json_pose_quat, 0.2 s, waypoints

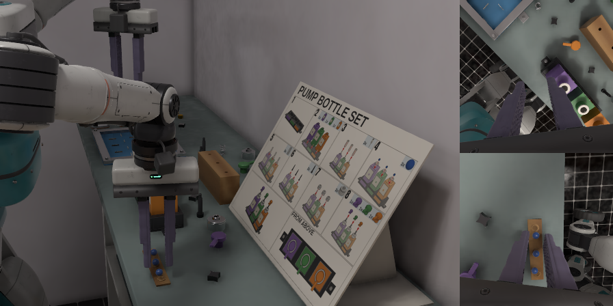R 351 -264 38, 0 0 -100, -100 5 0, 23. L 320 160 229, 0 0 -100, 91 -42 0, 35. Base. Camera 307 -1092 509, 18 93 -33, 98 -18 2
{"right": {"position": [0.351, -0.264, 0.038], "rotation": [0.000, -0.691, 0.723, 0.000], "gripper": 0.023}, "left": {"position": [0.320, 0.160, 0.229], "rotation": [0.001, -0.844, -0.536, 0.000], "gripper": 0.035}, "base": [0.000, 0.000, 0.000]}

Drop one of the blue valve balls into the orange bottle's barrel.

{"right": {"position": [0.351, -0.264, 0.036], "rotation": [0.001, -0.691, 0.723, 0.000]}}
